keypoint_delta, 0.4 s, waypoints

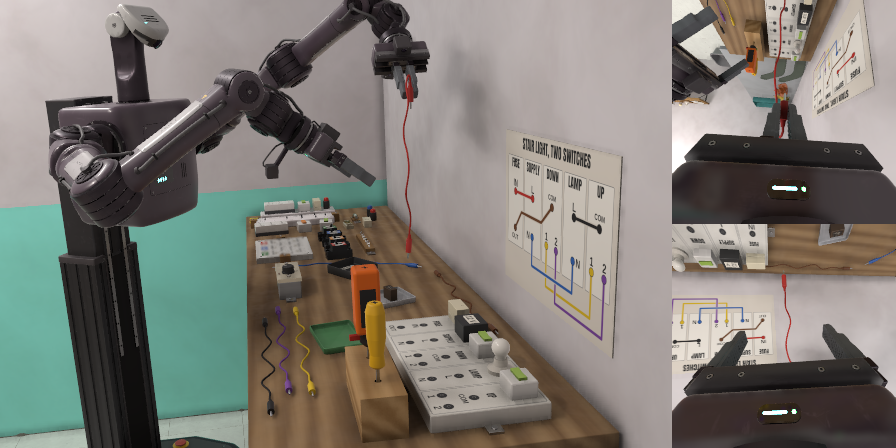R 30 213 1288, 75 62 24, -30 0 95, 110. L 142 63 1360, 10 67 -73, 99 0 13, 10. Base. Camera 546, -1 23 97, 100 5 0

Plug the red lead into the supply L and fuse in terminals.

R616508545489500538514500462 L501500501490500498510500501 B500500500
